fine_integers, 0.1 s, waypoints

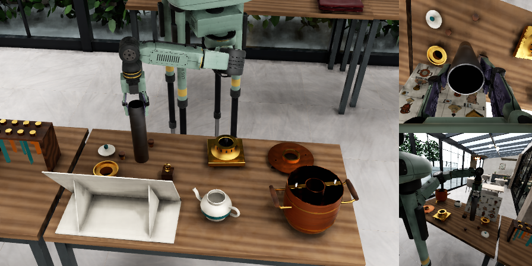R 502 -428 293, 0 0 -100, 17 99 0, 56. Base. Camera 1785 -615 1243, -73 24 -64, 32 95 0
50183,-42835,29293,2608,31277,-37,5581,0,0,0

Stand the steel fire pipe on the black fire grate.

50527,-35563,32293,2617,31286,59,4631,-21,41,0
